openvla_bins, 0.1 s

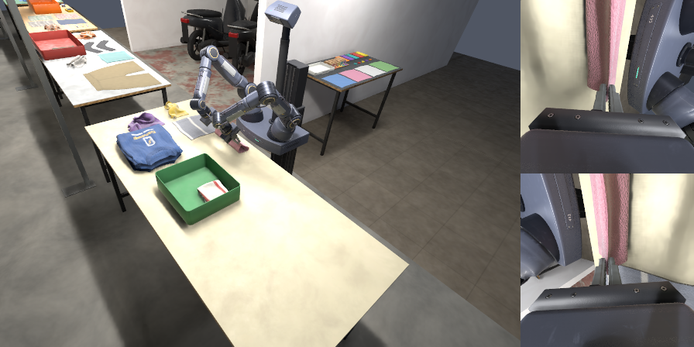R -277 -312 1834, 38 40 83, -66 75 -5, 5. L -136 -193 1711, 38 40 83, 66 -75 5, 5. Base. Camera 1045, 8 -76 -64

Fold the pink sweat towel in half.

124 133 128 130 129 126 0 124 133 128 130 129 126 0 128 128 128
